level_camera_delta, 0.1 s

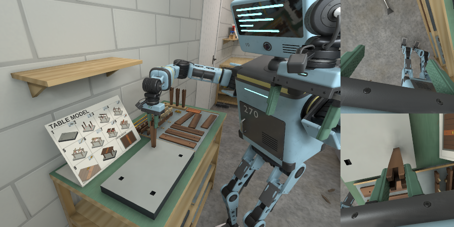R -82 444 799, -1 100 0, -89 -1 46, 26. L 279 181 354, 0 100 0, -39 0 92, 110. Base. Camera 621, 1 43 90, 100 -1 0

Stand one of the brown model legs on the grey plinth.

R500503501500500500490
